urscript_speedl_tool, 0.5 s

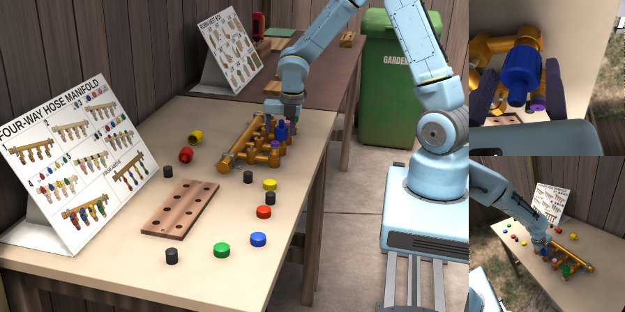R 158 586 1373, -1 100 0, 98 1 -21, 56. Camera 662, 0 44 90, 100 0 0

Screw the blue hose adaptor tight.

speedl(in_tool([0.045, -0.023, -0.001, 0.00, 0.00, -1.92]), a=5)
rq_move(56)
